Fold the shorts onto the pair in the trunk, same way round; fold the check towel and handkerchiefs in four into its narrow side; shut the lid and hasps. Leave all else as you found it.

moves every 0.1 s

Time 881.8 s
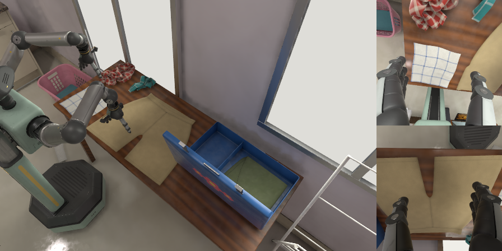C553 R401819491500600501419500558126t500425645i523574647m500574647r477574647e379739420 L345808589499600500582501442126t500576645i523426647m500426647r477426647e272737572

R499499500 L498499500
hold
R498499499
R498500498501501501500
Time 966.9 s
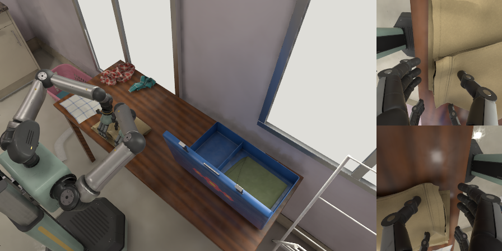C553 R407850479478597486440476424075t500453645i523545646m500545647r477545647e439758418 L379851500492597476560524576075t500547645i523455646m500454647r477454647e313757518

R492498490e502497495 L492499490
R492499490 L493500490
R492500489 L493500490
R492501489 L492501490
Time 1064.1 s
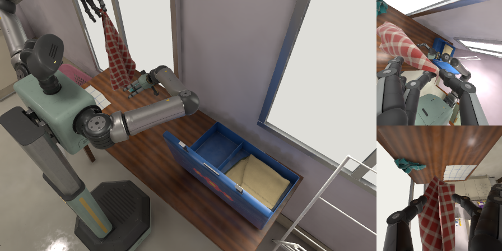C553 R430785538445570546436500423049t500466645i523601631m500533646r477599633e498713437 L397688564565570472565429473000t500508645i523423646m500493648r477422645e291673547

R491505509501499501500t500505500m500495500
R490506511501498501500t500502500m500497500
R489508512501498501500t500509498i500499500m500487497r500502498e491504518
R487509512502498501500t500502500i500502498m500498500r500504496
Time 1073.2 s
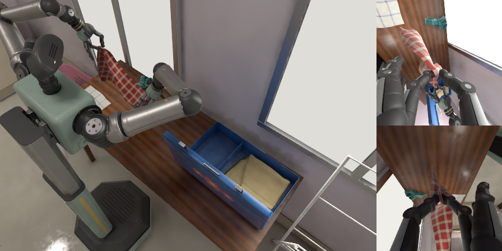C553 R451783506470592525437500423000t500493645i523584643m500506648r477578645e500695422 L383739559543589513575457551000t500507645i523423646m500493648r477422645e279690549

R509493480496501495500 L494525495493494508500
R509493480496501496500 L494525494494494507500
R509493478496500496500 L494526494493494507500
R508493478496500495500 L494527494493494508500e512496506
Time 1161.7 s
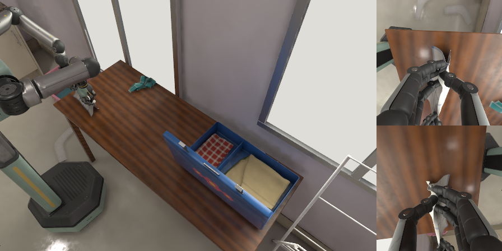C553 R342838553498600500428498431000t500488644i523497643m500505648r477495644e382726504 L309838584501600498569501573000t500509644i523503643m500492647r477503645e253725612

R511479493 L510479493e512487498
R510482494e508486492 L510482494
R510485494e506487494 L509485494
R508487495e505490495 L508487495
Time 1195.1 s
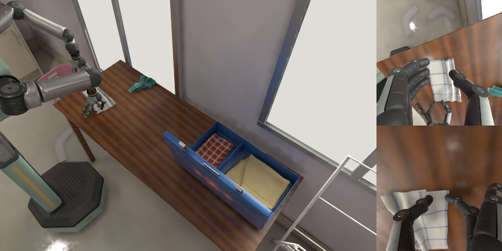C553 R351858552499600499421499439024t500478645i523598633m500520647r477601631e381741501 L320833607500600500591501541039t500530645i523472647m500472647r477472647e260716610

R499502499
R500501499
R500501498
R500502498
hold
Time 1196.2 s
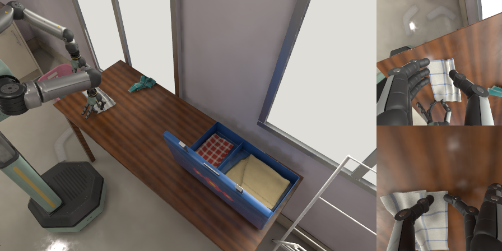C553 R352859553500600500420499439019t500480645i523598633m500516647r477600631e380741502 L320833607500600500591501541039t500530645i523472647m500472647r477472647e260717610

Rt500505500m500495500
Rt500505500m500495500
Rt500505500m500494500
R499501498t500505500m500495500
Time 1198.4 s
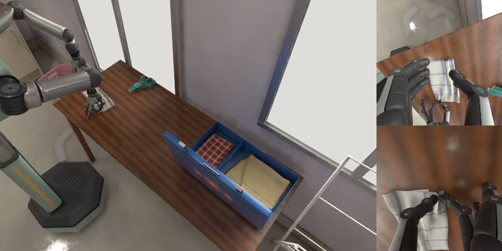C553 R351858552499600499421499439000t500489645i523587641m500506647r477578645e380741502 L320833607500600500591501541039t500530645i523472647m500472647r477472647e260717610

Ri500494503
R500501498 L500499499
Ri500496502
R500502498i500496502
Ri500496502
hold
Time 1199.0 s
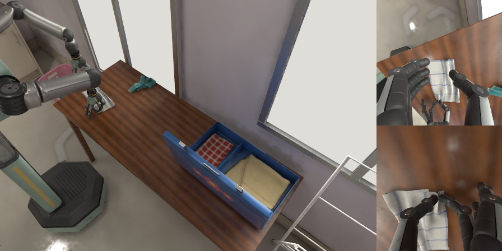C553 R351858552499600499421499439000t500489645i523579645m500506647r477578645e380741502 L320833607500600500591501541039t500530645i523472647m500472647r477472647e260716610

R500501498
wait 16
Lt500502500i500497501m500498500r500497501
Lt500512503i500480503m500488502r500480503
Lt500528504i500454499m500472503r500454499
Lt500540501i500440489m500461501r500440489
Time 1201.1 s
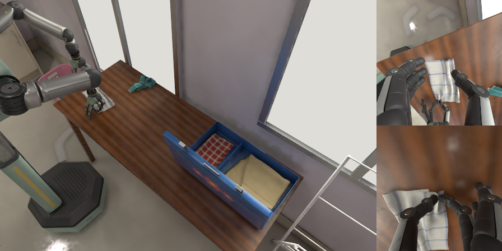C553 R351858552499600499421499439000t500489645i523578645m500506647r477578645e380741502 L320833607500600500591501541060t500539648i523454650m500461649r477454650e260716610

Lt500537497i500451485m500465497r500451485
Li500472486m500478496
Li500487491r500487491
Li500490493r500489492
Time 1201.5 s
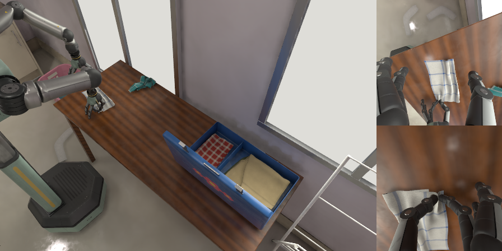C553 R351858552499600499421499439000t500489645i523578645m500506647r477578645e380741502 L320833607500600500591501541126t500572646i523407636m500428647r477407637e260716610

Li500494496
R500500498 Lt500498500i500495496m500503500
R500498499 L499499498499499499500t500494500m500506500
R500493501 L498500498498499499500t500491500m500509500
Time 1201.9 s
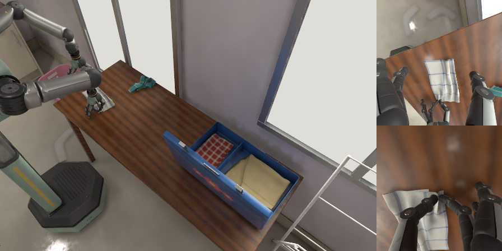C553 R352858552499600499421499439000t500489645i523578645m500506647r477578645e380741502 L320833607500600499591500542125t500572646i523399630m500430647r477398629e260717610

R500488502 L496500498497498498500t500489499m500510499
R501484503 L495500497497498497500t500490499m500511499
R501482504 L495500496496498497500t500492500m500511500
R500478504 L495500495495497497500t500494500m500511500
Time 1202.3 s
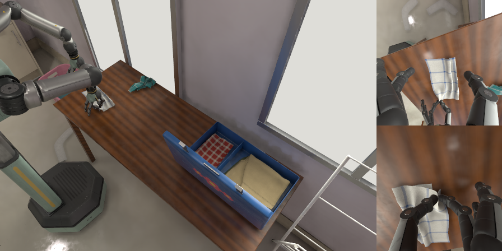C553 R352853554499600499420499439000t500489645i523578645m500506647r477578645e381737502 L319833606503600495590499544103t500562645i523398629m500441646r477397629e255718611

R500475505 L493501495494496496500t500495500m500511500
R500473505500499500500 L493501495494496495500t500494500m500511500
R499472504 L492501495494496495500t500493499m500511500
R497472502 L492501495494496495500t500492499m500512500
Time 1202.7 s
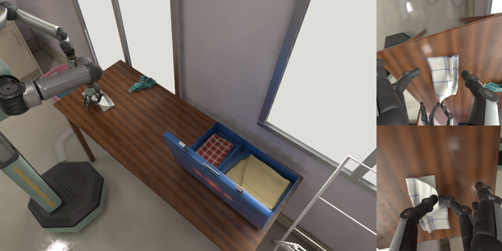C553 R352840557499600499421499439000t500489645i523578645m500506647r477578645e383731502 L316834604511598485587498550082t500555645i523398629m500455647r477397629e246720613

R497472501500499500500 L492502495493496495500t500491500m500512500
R497472502500498500500 L493501495493496495500t500491500m500512500
R497473501500498500500 L493501495494496495500t500491500m500505500
R496472502500498500500e499482504 L493501496494496495500t500491500m500505500
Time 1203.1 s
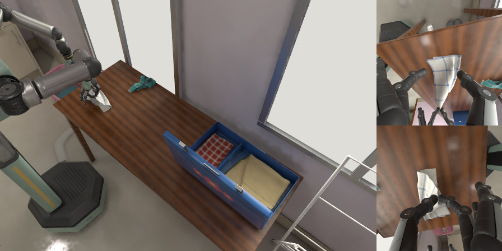C553 R350828558499600500423499437000t500489645i523578645m500506647r477578645e384724502 L313835602519595477583497556060t500546645i523398629m500468647r477397629e237722614

R496472502e499481503 L492502495493496495500t500491500m500504500e486503500
R495472502500498500500e499483502 L492501495493496495500t500490500e486505500
R496473501500498500500e499481502 L493501495494496495500t500489500
R496473502500498500500e497475503 L493501494494496495500t500497500i500501501m500506499r500501501
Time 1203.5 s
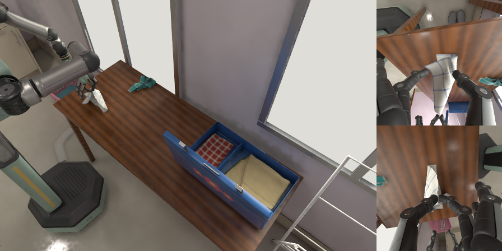C553 R348816559500600500424499435000t500489645i523578645m500506647r477578645e384715503 L310836600528591469579497561046t500535645i523398629m500472647r477397629e229724614

R495472502e493474505 L492501494494496496500i500499500m500501500r500500499
R494472502500498500500e496479502 L492502495494496496500t500498500r500500499
R495472503500498500500e493475503 L492502495493496495500m500501500r500500499
R495473503500498500500e491472503 L493501495494496495500t500491498i500503502m500509497r500502502
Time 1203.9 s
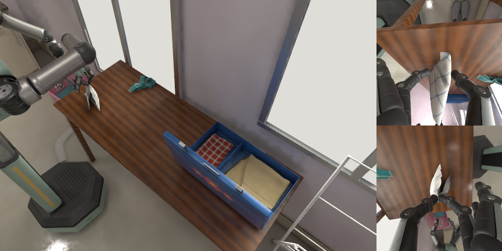C553 R346804561500600500426500433000t500489645i523578645m500506647r477578645e382703504 L307837598536585462575498566042t500533645i523398630m500473646r477398629e222727613

R495472502e492477502 L493502495494496495500t500498500i500499499m500499500r500499500
R495473502500499500500 L494501495494496495500t500498500r500500501
R495476502500498500500 L494501496495497496500r500499499
R496480502 L494501496495497496500m500497501
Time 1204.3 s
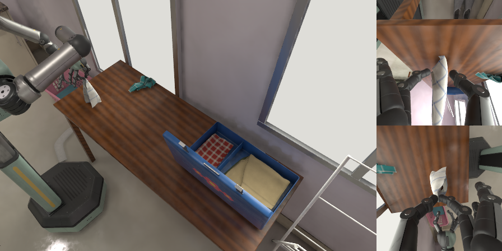C553 R343793563500600500428500431000t500489645i523578645m500506647r477578645e379695504 L304838596544579457571499570039t500530645i523399631m500474646r477398629e216730611

R497483501500499500500e492483501 L495500496496498497500
R497487500e490481501 L496500497497498498500
R497490500500499500500 L497500497498498498500r500498498
R498493499
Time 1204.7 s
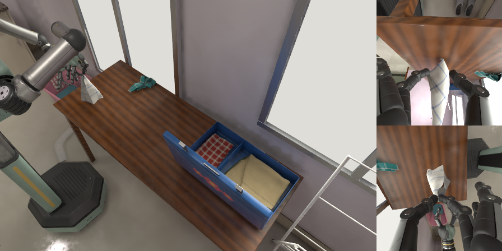C553 R342787563500600500429500430000t500489645i523578645m500506647r477578645e376688504 L302838595548575454569500573040t500530645i523399630m500472647r477401633e212731610

R500496499
Lr500497498
hold
Lr500496496
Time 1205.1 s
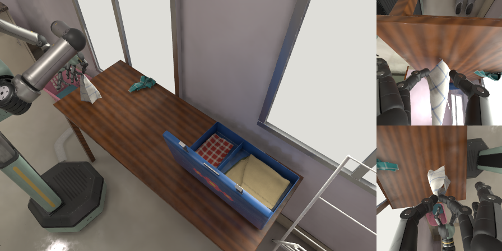C553 R342786564500600500429500430000t500489645i523578645m500506647r477578645e376688504 L302838595549575454568500573040t500530645i523399630m500472647r477401632e212731610

Lr500497497
hold
hold
hold
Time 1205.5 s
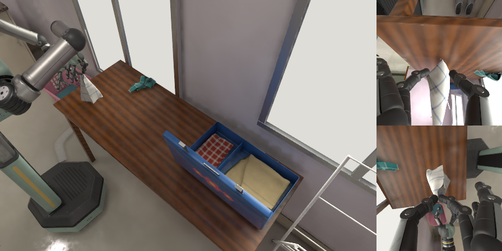C553 R342786564500600500429500430000t500489645i523578645m500506647r477578645e376688504 L302838595549575454568500573040t500530645i523399630m500472647r477398629e212731610

hold
hold
hold
hold
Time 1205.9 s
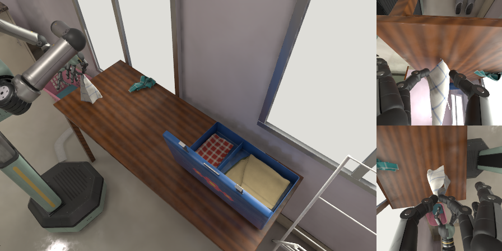C553 R342786564500600500429500430000t500489645i523578645m500506647r477578645e376688504 L302838595549575454568500573040t500530645i523399630m500472647r477398629e212731610

hold
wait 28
R500495499501502500500
R500490499501504500500
R501485499500506500500
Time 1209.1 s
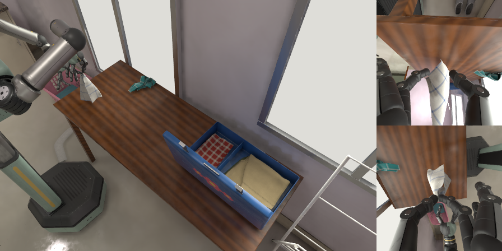C553 R342784564500600500427500432000t500489645i523578645m500506647r477578645e376687503 L302838595549575454568500573040t500530645i523399630m500472647r477398629e212731610

R502482500500508500500
R501481501500510500500e495486498
R502483501500512500500e492482498
R502488501500514500500e494489499
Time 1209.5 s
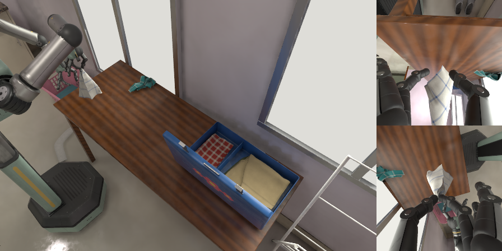C553 R343777565500600500417500444000t500489645i523578645m500506647r477578645e375681501 L302838595549575454568500573040t500530645i523399630m500472647r477398629e212731610

R502492500500515500500e498499501
R502494501500516500500e499501502
R503495501500517500500e497497501
R503495501500516499500e494493501
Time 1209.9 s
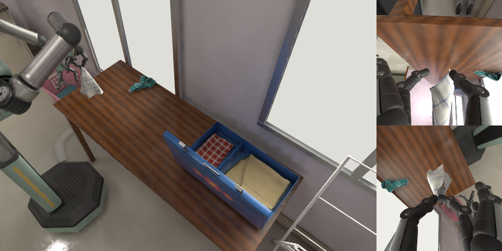C553 R344774566500600500405500468000t500489645i523578645m500506647r477578645e374679501 L302838595549575454568500573040t500530645i523399630m500472647r477398629e212731610

R502495500500516499500e496496501
R501495500500516500500e499501501
R502496501501517500500e501503501
R503497501501517500500e501503502
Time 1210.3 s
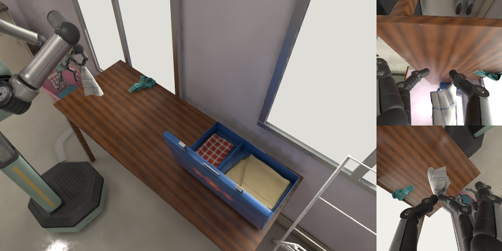C553 R345772567500600501400500493000t500489645i523578645m500506647r477578645e373679501 L302838595549575454568500573040t500530645i523399630m500472647r477398629e212731610

R503497500500516500500e498498501
R503497499500516500500e495495501
R503497500500516500500
R502497500500516500500m500479489
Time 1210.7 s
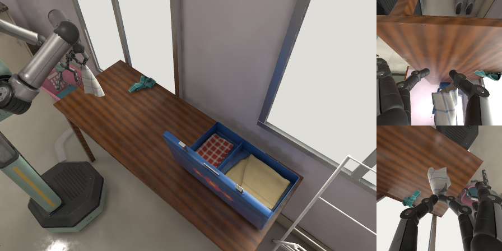C553 R346771568500600500402500518000t500489645i523578645m500505647r477578645e373677501 L302838595549575454568500573040t500530645i523399630m500472647r477398629e212731610

R502498500500517500500
R503498500500516500500e500501501
R504499499500516500500e498497500
R503499498501515500500e496494500
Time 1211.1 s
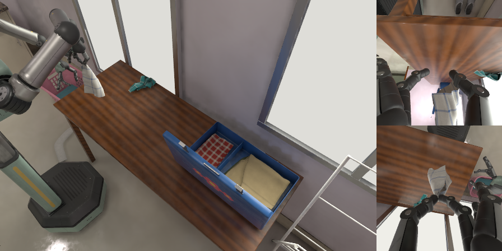C553 R348771568500600500409500542000t500489645i523578645m500505647r477578645e373678501 L302838595549575454568500573040t500530645i523399630m500472647r477398629e212731610

R501498498501513500500
R501498498500510500500
R502499499500508500500
R502500499500507500500
